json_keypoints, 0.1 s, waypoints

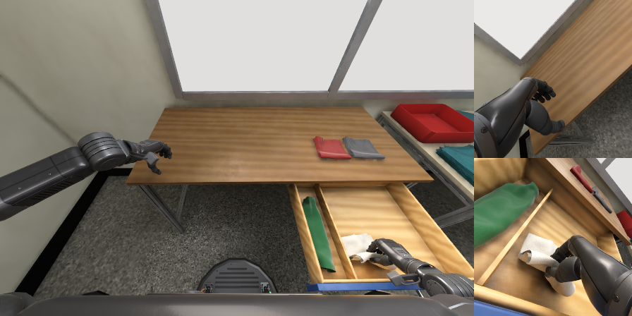R 183 -505 760, 0 0 -100, 100 -6 0, 0, tips 15 37 125, 21 52 126, 4 52 127, -12 48 122, -27 49 109. L 439 271 994, 8 -2 -100, -97 21 -8, 56, tips 15 -11 125, 21 -82 125, 4 -83 126, -13 -83 121, -27 -85 109. Base. Head 0 49. Camera 70 -1 1447, 66 0 -75, 0 -100 0
{"right": {"points": [183.1, -505.1, 879.9, 172.8, -504.6, 759.9, 192.9, -505.8, 759.9], "thumb": [14.8, 36.8, 125.3], "index": [20.5, 52.1, 125.9], "middle": [4.0, 51.6, 126.9], "ring": [-12.5, 47.8, 121.9], "little": [-27.3, 49.0, 109.2]}, "left": {"points": [428.6, 273.1, 1113.3, 401.6, 279.0, 990.5, 475.6, 263.1, 997.0], "thumb": [15.1, -11.4, 124.5], "index": [21.2, -81.9, 125.5], "middle": [3.9, -82.7, 125.7], "ring": [-13.0, -83.1, 121.5], "little": [-27.3, -85.2, 109.2]}, "base": [0.0, 0.0, 0.000], "head": [-0.001, 0.849]}

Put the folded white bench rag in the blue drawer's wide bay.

{"right": {"points": [182.0, -505.6, 880.0, 173.2, -504.6, 759.9, 193.1, -505.8, 760.1], "thumb": [16.8, 58.8, 116.3], "index": [20.5, 41.1, 120.9], "middle": [4.0, 43.6, 122.9], "ring": [-12.5, 48.8, 121.9], "little": [-28.3, 51.0, 109.2]}, "left": {"points": [429.3, 273.1, 1113.2, 402.0, 278.9, 990.4, 476.1, 263.0, 996.7], "thumb": [15.1, -11.2, 124.5], "index": [21.1, -81.8, 125.5], "middle": [3.9, -82.9, 125.7], "ring": [-13.0, -83.3, 121.5], "little": [-27.1, -85.2, 109.2]}, "base": [0.0, -0.3, 0.001]}
